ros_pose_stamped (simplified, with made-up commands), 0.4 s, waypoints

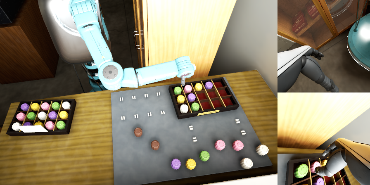R 445 -500 932, 3 -1 -100, 81 59 2, 27, tips 15 17 124, 15 76 126, 6 43 74. L 40 350 493, -34 0 -94, -94 0 34, 96, tips 15 12 123, 21 -106 124, 4 -106 125. Base. Camera 78 -991 1642, 13 57 -81, 95 -31 -6
right_pose: {position: {x: 0.4455, y: -0.4999, z: 0.9320}, orientation: {x: 0.454, y: 0.891, z: 0.001, w: 0.016}}
right_gripper: {position: 0.0274}
right_thumb: {thumb_x: 0.0148, thumb_y: 0.0174, thumb_z: 0.1244}
right_index: {index_x: 0.0152, index_y: 0.0762, index_z: 0.1258}
right_middle: {middle_x: 0.0065, middle_y: 0.0434, middle_z: 0.0738}
left_pose: {position: {x: 0.0404, y: 0.3502, z: 0.4933}, orientation: {x: 0.697, y: -0.695, z: -0.123, w: 0.122}}
left_gripper: {position: 0.0960}
left_thumb: {thumb_x: 0.0152, thumb_y: 0.0120, thumb_z: 0.1231}
left_index: {index_x: 0.0212, index_y: -0.1057, index_z: 0.1242}
left_middle: {middle_x: 0.0041, middle_y: -0.1062, middle_z: 0.1253}
base: {forward: 0.0000, left: 0.0000, turn_left: 0.000}

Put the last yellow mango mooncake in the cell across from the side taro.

right_thumb: {thumb_x: 0.0147, thumb_y: 0.0172, thumb_z: 0.1244}
right_index: {index_x: 0.0153, index_y: 0.0763, index_z: 0.1258}
right_middle: {middle_x: 0.0065, middle_y: 0.0434, middle_z: 0.0740}
left_pose: {position: {x: 0.0404, y: 0.3499, z: 0.4929}, orientation: {x: 0.697, y: -0.695, z: -0.123, w: 0.122}}
base: {forward: 0.0137, left: -0.0365, turn_left: 0.044}
